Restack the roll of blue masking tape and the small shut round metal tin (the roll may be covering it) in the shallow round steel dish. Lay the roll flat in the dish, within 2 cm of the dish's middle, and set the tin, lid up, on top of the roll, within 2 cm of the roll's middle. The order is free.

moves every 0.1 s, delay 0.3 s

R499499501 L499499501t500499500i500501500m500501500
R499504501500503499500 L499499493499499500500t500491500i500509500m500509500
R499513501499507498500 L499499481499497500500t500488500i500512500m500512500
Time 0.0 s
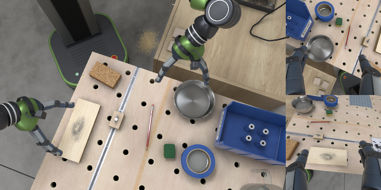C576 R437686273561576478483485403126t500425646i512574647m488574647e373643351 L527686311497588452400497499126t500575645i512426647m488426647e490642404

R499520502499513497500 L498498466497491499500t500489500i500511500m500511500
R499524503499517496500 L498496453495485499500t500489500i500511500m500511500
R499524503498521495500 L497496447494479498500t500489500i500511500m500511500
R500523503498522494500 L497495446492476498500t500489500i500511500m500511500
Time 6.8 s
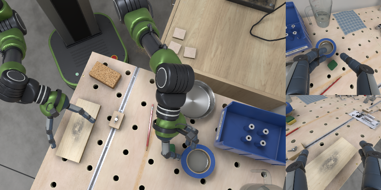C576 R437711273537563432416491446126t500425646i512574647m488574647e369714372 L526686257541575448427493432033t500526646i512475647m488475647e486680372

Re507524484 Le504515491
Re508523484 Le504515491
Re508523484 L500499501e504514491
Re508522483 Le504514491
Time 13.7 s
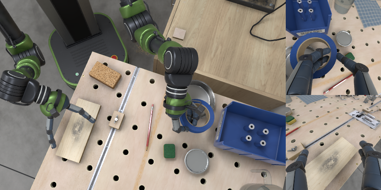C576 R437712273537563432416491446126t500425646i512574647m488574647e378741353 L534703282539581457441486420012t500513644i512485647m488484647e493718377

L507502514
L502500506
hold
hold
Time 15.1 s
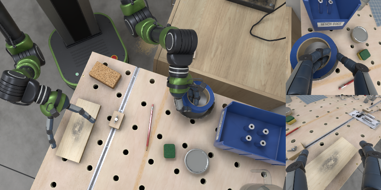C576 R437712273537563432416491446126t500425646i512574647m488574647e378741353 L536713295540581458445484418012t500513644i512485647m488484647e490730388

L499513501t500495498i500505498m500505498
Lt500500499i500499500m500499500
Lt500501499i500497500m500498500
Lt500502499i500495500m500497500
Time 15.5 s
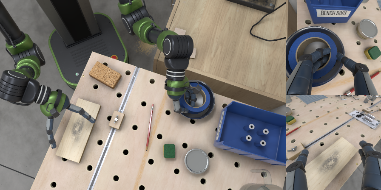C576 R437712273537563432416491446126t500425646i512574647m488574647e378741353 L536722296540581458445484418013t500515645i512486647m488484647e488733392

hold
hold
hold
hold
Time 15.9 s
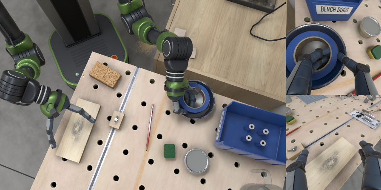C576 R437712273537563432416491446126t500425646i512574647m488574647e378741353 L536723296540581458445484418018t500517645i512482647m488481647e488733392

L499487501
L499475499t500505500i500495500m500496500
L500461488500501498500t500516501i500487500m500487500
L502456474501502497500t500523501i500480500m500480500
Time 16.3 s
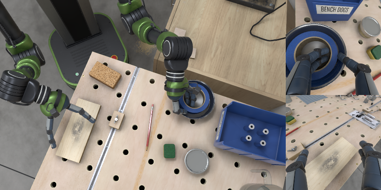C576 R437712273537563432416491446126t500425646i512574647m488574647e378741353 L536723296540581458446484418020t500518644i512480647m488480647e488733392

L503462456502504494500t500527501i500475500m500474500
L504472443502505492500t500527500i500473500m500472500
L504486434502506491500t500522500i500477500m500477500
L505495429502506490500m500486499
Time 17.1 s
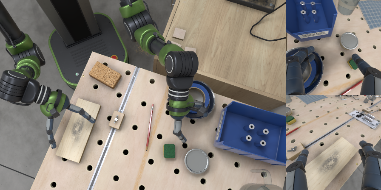C576 R437712273537563432416491446126t500425646i512574647m488574647e378741353 L538708272546578458439493421102t500560646i512441647m488441647e492713372

L502507472
L500504485
hold
hold
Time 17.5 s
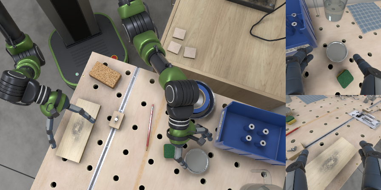C576 R437712273537563432416491446126t500425646i512574647m488574647e378741353 L539711254550575457435500424104t500561646i512440647m488440647e491702365

hold
hold
hold
hold
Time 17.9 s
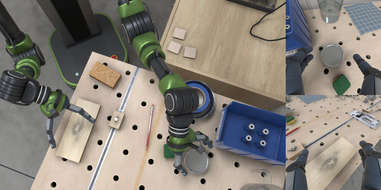C576 R437712273537563432416491446126t500425646i512574647m488574647e378741353 L539711251550574456434500425104t500561646i512440647m488440647e491701364

L501499501
hold
hold
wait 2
L503510499t500498500i500501500m500502500
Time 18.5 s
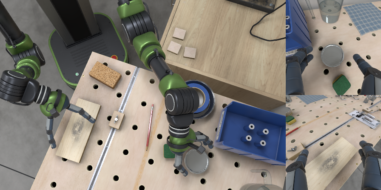C576 R437712273537563432416491446126t500425646i512574647m488574647e378741353 L540712251550574456434500425104t500561646i512440647m488440647e491701364

L505521496t500494501i500504501m500505501
L507531495t500498500i500501500m500502500
L506535496t500501500m500499500
L505532497i500499499
L503526499
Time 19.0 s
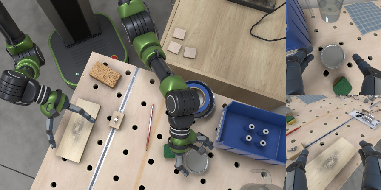C576 R437712273537563432416491446126t500425646i512574647m488574647e378741353 L541716250550574456434500425098t500557646i512442647m488443647e492701364

L502516500
hold
hold
L499500501t500497500i500504500m500504500
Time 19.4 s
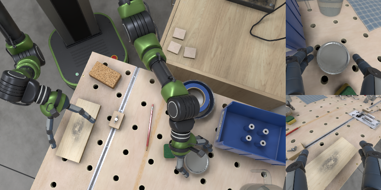C576 R437712273537563432416491446126t500425646i512574647m488574647e378741353 L542725249550574456434500425101t500560646i512441647m488441647e492702365

Lt500489500i500512500m500512500
Li500512500
Lt500490500i500512500m500512500
Lt500501500i500501500m500499500
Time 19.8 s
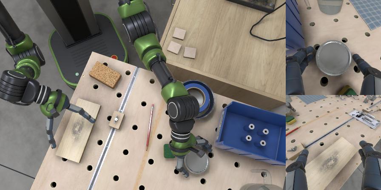C576 R437712273537563432416491446126t500425646i512574647m488574647e378741353 L542726249550574456434500425094t500556646i512445647m488445647e492702365

Lt500497500i500503500m500501500
Lt500492500i500507500m500503500
Lt500489500i500509500m500507500
hold
Lt500488500i500512500m500509500
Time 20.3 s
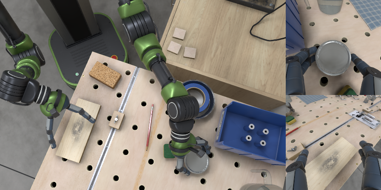C576 R437712273537563432416491446126t500425646i512574647m488574647e378741353 L542726249550574456434500425081t500550646i512451646m488453647e492702365

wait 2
L498488503
L497476505
L495461515500499500500
L494452526500498500500
L493454542500497500500
L493461554500496500500
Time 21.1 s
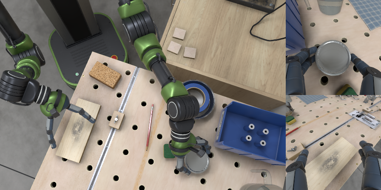C576 R437712273537563432416491446126t500425646i512574647m488574647e378741353 L542723249550574456434500425080t500550646i512451646m488454647e492702365

L494472564500495500500
L496482569501494500500
L499491572501494500500
L501497573501493500500
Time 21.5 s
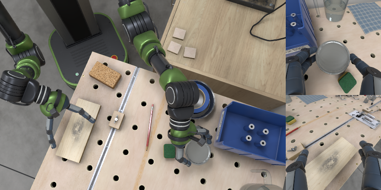C576 R437712273537563432416491446126t500425646i512574647m488574647e378741353 L540710261551574457436500423080t500550646i512451647m488454647e491710370

L503502572500494500500
L505506568500494500500
L506507559
L506507547501497500500
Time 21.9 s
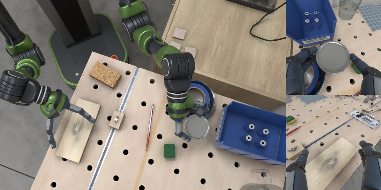C576 R437712273537563432416491446126t500425646i512574647m488574647e378741353 L540707282554574460441500419080t500550646i512451647m488454647e490722379

L504505531
hold
hold
hold
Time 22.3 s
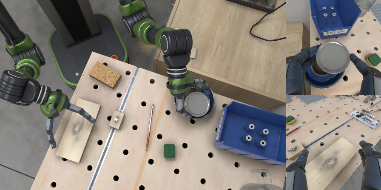C576 R437712273537563432416491446126t500425646i512574647m488574647e378741353 L542709299555574462444500417080t500550646i512451647m488454647e490729388

hold
L498502506496499495500
L497505511492500490500
L497511513490500487500
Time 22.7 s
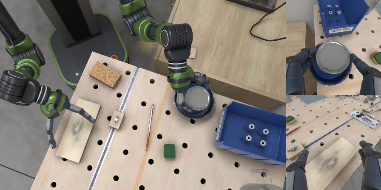C576 R437712273537563432416491446126t500425646i512574647m488574647e378741353 L542710302556575463445500417080t500550646i512451647m488454647e490730389

L497514512491500488500
L498515508494500491500
L498514505t500491500i500509500m500506500
L499510502t500497500i500503500m500502500
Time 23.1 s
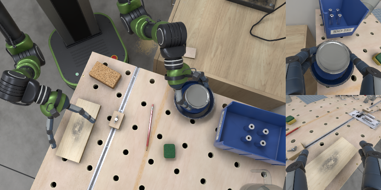C576 R437712273537563432416491446126t500425646i512574647m488574647e378741353 L542712305563565457445499417080t500550646i512451647m488454647e485737396

Lt500501500i500499500m500499500
L499502501499500500500t500502500i500498500m500498500
Lt500503500i500497500m500497500
Lt500504500i500496500m500496500
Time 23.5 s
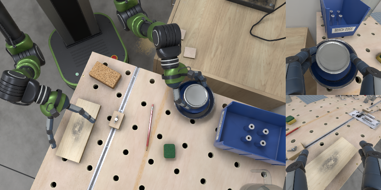C576 R437712273537563432416491446126t500425646i512574647m488574647e378741353 L542716306566561456445499417082t500551646i512451646m488453647e483740400

L500499501t500506500i500494500m500492500
Lt500504500
hold
hold
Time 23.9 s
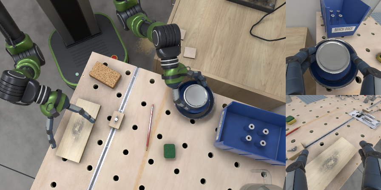C576 R437712273537563432416491446126t500425646i512574647m488574647e378741353 L542716306566561455445499417090t500555646i512446647m488449647e482740401

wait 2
L497489502t500507500i500493500m500493500
L494478504
L488463508
L483452512i500498500
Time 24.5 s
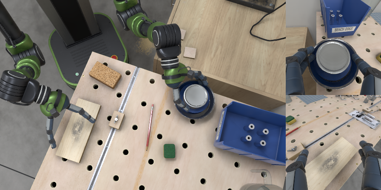C576 R437712273537563432416491446126t500425646i512574647m488574647e378741353 L542716306566561455445499417098t500558646i512442647m488443647e483740400

L478447516
L475447518
L475455517
L478464515
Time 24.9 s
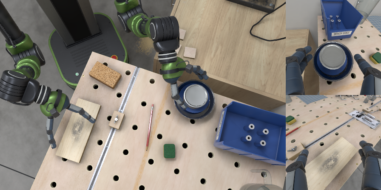C576 R437712273537563432416491446126t500425646i512574647m488574647e378741353 L538703308566561455445499417109t500564646i512437647m488438647e484737395

L485477510
hold
hold
L499498502
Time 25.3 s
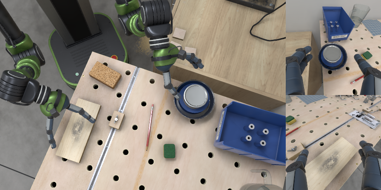C576 R437712273537563432416491446126t500425646i512574647m488574647e378741353 L531691313566561455445499417109t500564646i512437647m488438647e485733390

hold
hold
hold
hold
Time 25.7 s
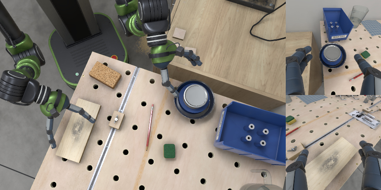C576 R437712273537563432416491446126t500425646i512574647m488574647e378741353 L530690313566561455445499417109t500564646i512437647m488438647e485732389

hold
hold
hold
hold
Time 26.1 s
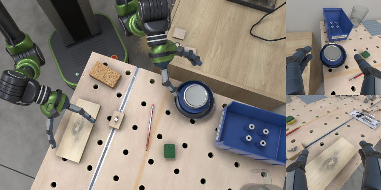C576 R437712273537563432416491446126t500425646i512574647m488574647e378741353 L530690313566561455445499417109t500564646i512437647m488438647e485732389

hold
hold
hold
hold
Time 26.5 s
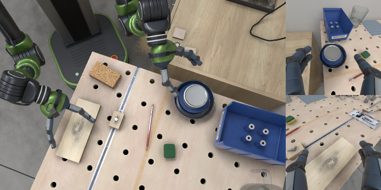C576 R437712273537563432416491446126t500425646i512574647m488574647e378741353 L530690313566561455445499417109t500564646i512437647m488438647e485732389

done
